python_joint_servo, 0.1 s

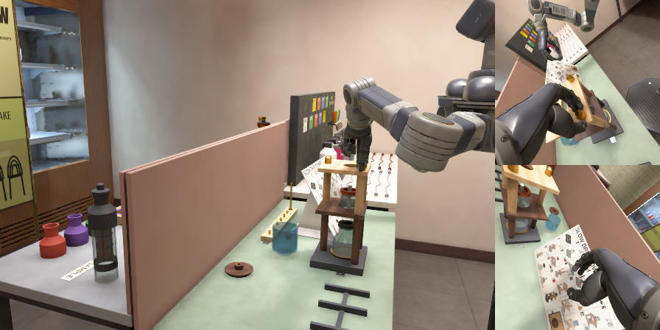R joints 69 54 -44 110 76 -104 -20, 417 -296 293, 0 0 -100, 76 65 0, 35, tips 15 22 125, 24 72 125, 6 71 126, -10 40 65, -21 40 59. L joints 61 91 -72 115 118 -74 -31, 350 118 331, 0 0 -100, -7 100 0, 24, tips 15 -27 125, 24 -66 126, 6 -66 125, -10 -40 66, -21 -40 59. Torso joints 559. Base. Camera 263 1254 559, 35 -91 -21, -93 -36 1
right.servo_j([1.203, 0.938, -0.776, 1.917, 1.320, -1.811, -0.354])
right.gripper.move(0.035)
right.move_thumb(0.015, 0.022, 0.125)
right.move_index(0.024, 0.072, 0.125)
right.move_middle(0.006, 0.071, 0.126)
right.move_ring(-0.010, 0.040, 0.065)
right.move_little(-0.021, 0.040, 0.059)
left.servo_j([1.072, 1.592, -1.252, 2.014, 2.055, -1.286, -0.534])
left.gripper.move(0.024)
left.move_thumb(0.015, -0.027, 0.125)
left.move_index(0.024, -0.066, 0.126)
left.move_middle(0.006, -0.066, 0.125)
left.move_ring(-0.010, -0.040, 0.066)
left.move_little(-0.021, -0.040, 0.059)
torso.move(0.559)
base.move(0.000, 0.000, 0.000)

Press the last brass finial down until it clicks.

right.gripper.move(0.034)
right.move_thumb(0.015, 0.021, 0.124)
right.move_ring(-0.010, 0.040, 0.066)
left.gripper.move(0.023)
left.move_thumb(0.015, -0.029, 0.124)
left.move_index(0.024, -0.064, 0.126)
left.move_middle(0.006, -0.064, 0.125)
left.move_little(-0.021, -0.040, 0.060)
